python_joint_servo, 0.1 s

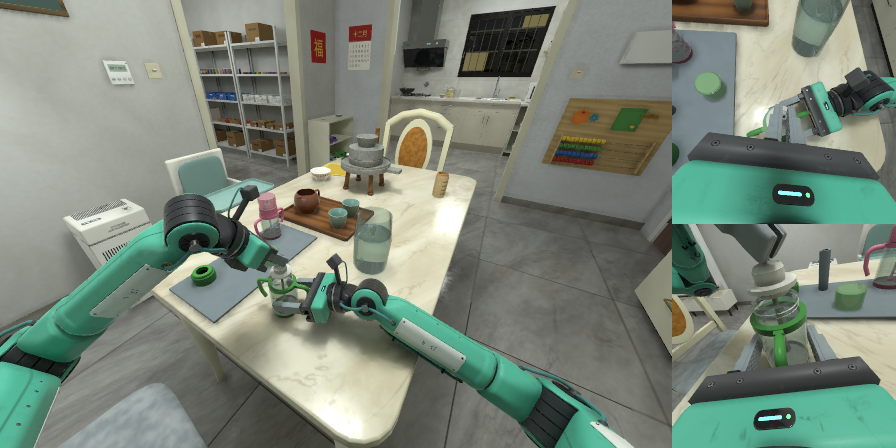R joints 49 16 -64 101 -104 32 -24, 541 189 810, 13 97 -21, 99 -13 0, 65. L joints 52 49 -32 130 -114 88 26, 544 191 917, 55 -39 -74, -58 -81 0, 7. Torso joints 450. Base. Camera 144 13 1264, 85 11 -52, 13 -99 0
right.servo_j([0.857, 0.278, -1.109, 1.757, -1.809, 0.553, -0.413])
right.gripper.move(0.065)
left.servo_j([0.915, 0.850, -0.563, 2.271, -1.986, 1.540, 0.448])
left.gripper.move(0.007)
torso.move(0.450)
base.move(0.000, 0.000, 0.000)

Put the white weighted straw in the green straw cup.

right.servo_j([0.857, 0.278, -1.109, 1.757, -1.810, 0.554, -0.412])
right.gripper.move(0.055)
left.servo_j([0.895, 0.854, -0.568, 2.274, -2.002, 1.526, 0.445])
left.gripper.move(0.004)
